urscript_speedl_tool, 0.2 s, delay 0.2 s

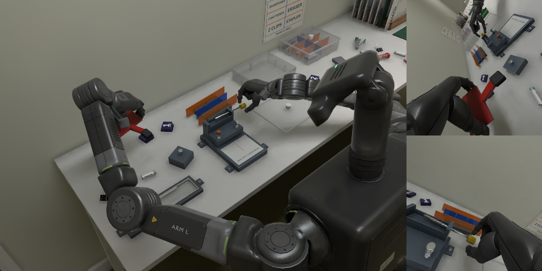R 105 793 989, -38 92 13, -52 -33 79, 15, tips 15 26 125, 15 68 126, 7 44 68, -10 42 60, -21 39 55. L -268 712 823, -24 95 22, -67 0 -74, 86, tips 16 5 125, 24 -96 125, 6 -96 125, -10 -43 56, -22 -41 51. Base. Camera 869, -3 69 73, 100 5 0

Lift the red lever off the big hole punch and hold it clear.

speedl(in_tool([-0.001, -0.001, -0.045, 0.00, 0.00, 0.00]), a=5) # right
rq_move(216) # right
set_thumb([0.000, 0.000, 0.000]) # right
set_index([0.000, 0.000, 0.000]) # right
set_middle([0.000, 0.000, 0.000]) # right
set_ring([0.000, 0.000, 0.000]) # right
set_little([-0.001, 0.002, 0.006]) # right
speedl(in_tool([0.000, 0.000, 0.000, 0.00, 0.00, 0.00]), a=5) # left
rq_move(65) # left
set_thumb([0.000, 0.000, 0.000]) # left
set_index([0.000, 0.000, 0.000]) # left
set_middle([0.000, 0.000, 0.000]) # left
set_ring([0.000, 0.000, 0.000]) # left
set_little([0.000, 0.000, 0.000]) # left
set_base([0.000, 0.000, 0.00])
